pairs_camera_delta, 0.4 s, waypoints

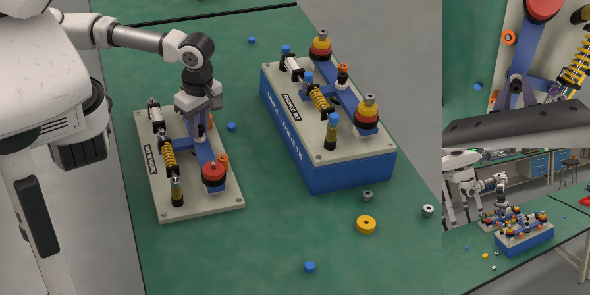R -53 -45 1458, 0 74 67, -72 47 -51, 22. Base. Camera 1837, -1 -74 -67

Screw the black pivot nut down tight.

position x=+0 y=-1 z=+1 rotation rx=+0.3 ry=+37.9 rz=+34.6 grip=-22 | base forward=+0 left=+0 turn_left=+0.0
